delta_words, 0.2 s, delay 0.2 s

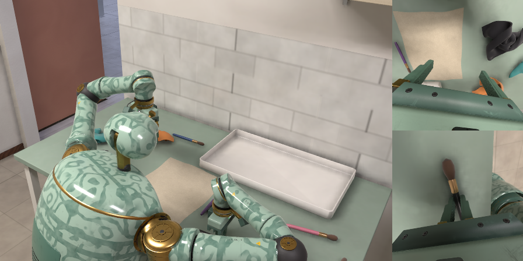R 103 957 950, 0 100 -1, -52 -1 -85, 14. L -169 764 1281, 0 100 0, -65 0 76, 110. Base. Camera 972, 1 50 87, 100 -2 0

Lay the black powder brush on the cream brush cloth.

R left 3 up 30 away 4 close 4 L left 8 down 3 away 24 ccw 11 B500500500
